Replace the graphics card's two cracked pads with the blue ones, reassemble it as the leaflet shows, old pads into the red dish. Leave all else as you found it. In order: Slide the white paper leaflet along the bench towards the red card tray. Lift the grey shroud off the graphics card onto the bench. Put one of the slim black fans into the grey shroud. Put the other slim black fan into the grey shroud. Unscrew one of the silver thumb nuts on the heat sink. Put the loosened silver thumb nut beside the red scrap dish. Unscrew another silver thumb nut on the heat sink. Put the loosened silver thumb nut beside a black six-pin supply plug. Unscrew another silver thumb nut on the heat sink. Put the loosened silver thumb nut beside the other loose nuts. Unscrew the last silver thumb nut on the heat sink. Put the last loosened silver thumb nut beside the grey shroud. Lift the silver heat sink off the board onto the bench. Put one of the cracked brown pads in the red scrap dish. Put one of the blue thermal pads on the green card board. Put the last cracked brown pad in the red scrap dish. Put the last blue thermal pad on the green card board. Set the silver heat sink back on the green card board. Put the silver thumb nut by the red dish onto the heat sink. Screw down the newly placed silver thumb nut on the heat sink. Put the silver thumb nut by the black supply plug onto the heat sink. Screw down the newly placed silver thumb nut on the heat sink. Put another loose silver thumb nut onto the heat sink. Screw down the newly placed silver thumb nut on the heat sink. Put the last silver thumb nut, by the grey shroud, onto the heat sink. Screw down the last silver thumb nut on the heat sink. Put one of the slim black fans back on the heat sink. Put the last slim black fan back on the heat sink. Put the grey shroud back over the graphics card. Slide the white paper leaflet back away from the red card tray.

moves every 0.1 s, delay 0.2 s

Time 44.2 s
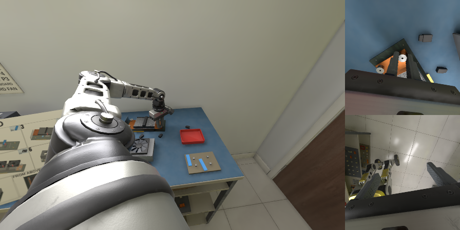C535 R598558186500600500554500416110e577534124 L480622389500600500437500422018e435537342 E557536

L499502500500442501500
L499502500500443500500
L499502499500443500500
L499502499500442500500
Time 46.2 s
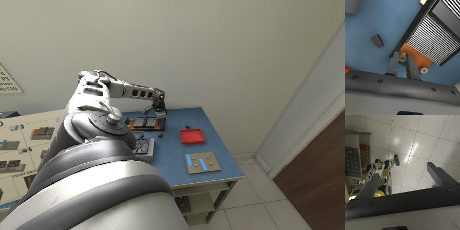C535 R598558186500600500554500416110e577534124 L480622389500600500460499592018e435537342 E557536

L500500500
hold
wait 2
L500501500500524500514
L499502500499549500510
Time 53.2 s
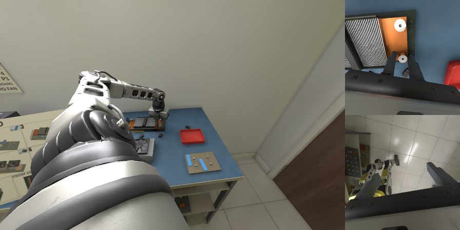C535 R598558186500600500554500416110e577534124 L480623389500600500592500460027e435537341 E557536

L500500500500559500500
L500500500500558500500
L500500500499558500500
L500500500499559500500
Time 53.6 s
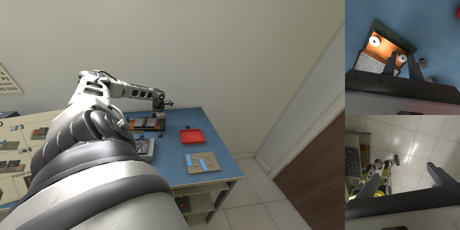C535 R598558186500600500554500416110e577534124 L480623389500600500515501401027e435537341 E557536

L501500500500559500500
L500500500500558500500
L500500500500558500500
L500500500500554500472
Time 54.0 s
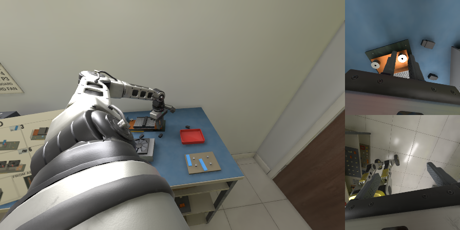C535 R598558186500600500554500416110e577534124 L480623389500600500441500419027e435537341 E557536

L500500500500534500500
hold
hold
L500500500500500500500
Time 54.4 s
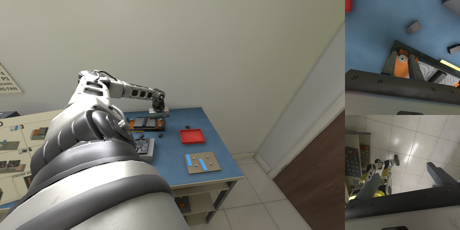C535 R598558186500600500554500416110e577534124 L480623389500600500402500480027e435537341 E557536

hold
L500500500500496500500
L500500500500475500500
L500500500500453500500
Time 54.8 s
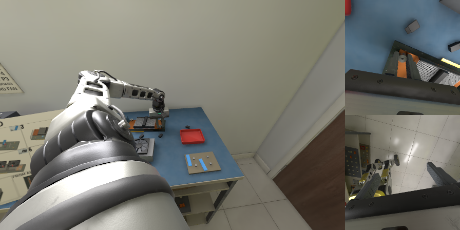C535 R598558186500600500554500416110e577534124 L480623389500600500402500480018e435537341 E557536

L500500500500443500500
L500500500500442500500
L500500500500442500500
L500500500500441500500
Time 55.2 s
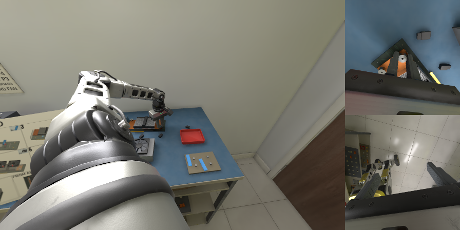C535 R598558186500600500554500416110e577534124 L480622389500600500438500422018e435537341 E557536

L500500500500441500500
L500500500500442500500
L500500500500442500500
L500500500501441500500
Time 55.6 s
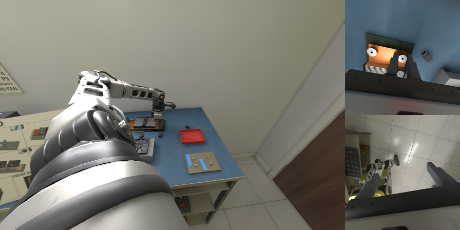C535 R598558186500600500554500416110e577534124 L480622389500600500512500401018e435537341 E557536

L500500500501441500500
L500500500500441500500
L500500500500442500500
L500500500500442500500
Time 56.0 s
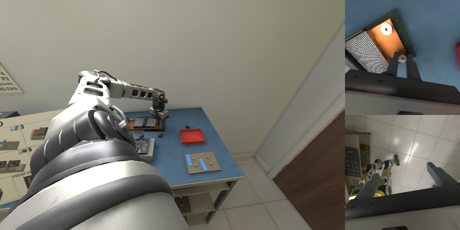C535 R598558186500600500554500416110e577534124 L480622389500600500590500457018e435537341 E557536

L500500500500441500500
L500501500500441500500
L500501500500441500500
L500501500500442500500
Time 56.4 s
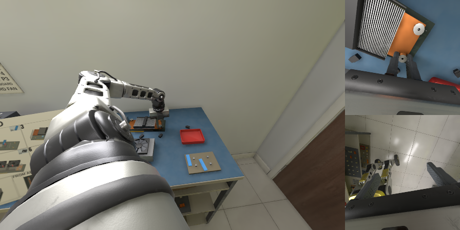C535 R598558186500600500554500416110e577534124 L480622389500600500594500533018e435537341 E557536

L500501500500442500500
L500501500500441500500
L500501500500441501500
L500501500500446501500
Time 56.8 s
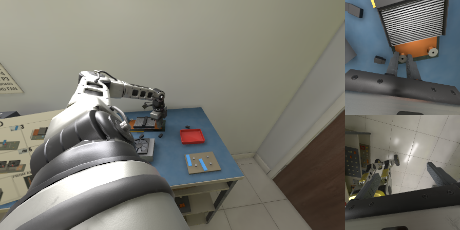C535 R598558186500600500554500416110e577534124 L480622389500600500533500594018e435537341 E557536

L500501500500467500500
L500501500500488500500
hold
hold
